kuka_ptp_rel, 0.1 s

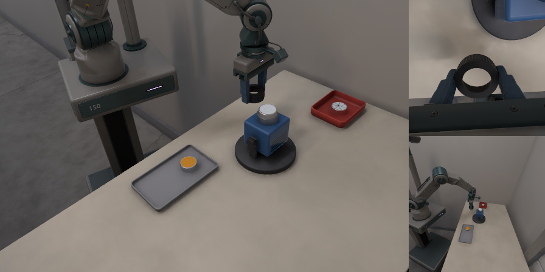R joints -8 40 45 101 -35 53 -130, 456 335 102, 1 1 -100, 31 -95 0, 57. Torso joints 536. Camera 1117 -96 637, -70 29 -66, 44 90 -7

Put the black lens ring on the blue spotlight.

PTP_REL {A1 1.16, A2 0.02, A3 0.85, A4 -3.00, A5 0.76, A6 3.15, A7 -3.42}
GRIP(48.2)
